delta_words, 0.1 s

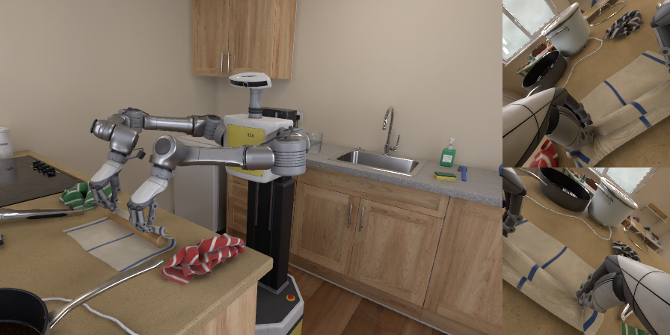R -452 422 925, 9 99 12, -60 15 -79, 0, tips 18 46 135, 27 56 136, 6 53 135, -11 51 132. L -288 423 795, 10 99 12, 60 -15 78, 0, tips 18 -45 133, 24 -59 135, 7 -60 135, -11 -55 132. Base. Camera 1400, 1 28 96, 100 -4 0

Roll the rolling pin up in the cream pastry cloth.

R left 5 down 2 near 7 tipaway 0t505540477i491474487m500490494r500500500 L left 5 down 2 near 7 tipaway 0t500492497i499507498m500504498r500500500 B500500500
